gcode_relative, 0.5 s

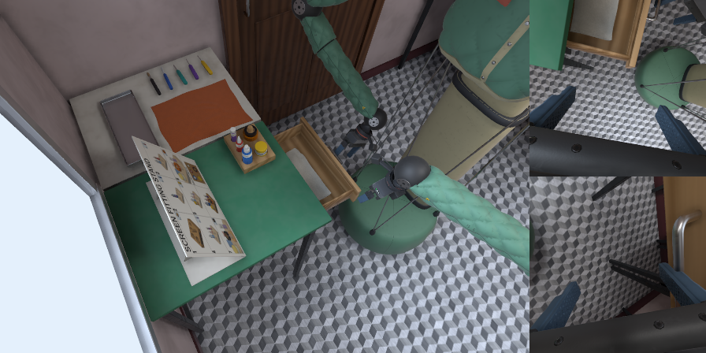R 337 -171 673, 56 0 -83, 83 1 56, 108. L 461 99 923, 0 -26 -97, -100 0 0, 110. Base. Camera 1007 338 1880, -24 -42 -87, -87 49 0

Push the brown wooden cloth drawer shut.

T1 G91 G1 X105.5 Y0.2 Z-1.1 A0.0 B0.0 C0.0 S109.7
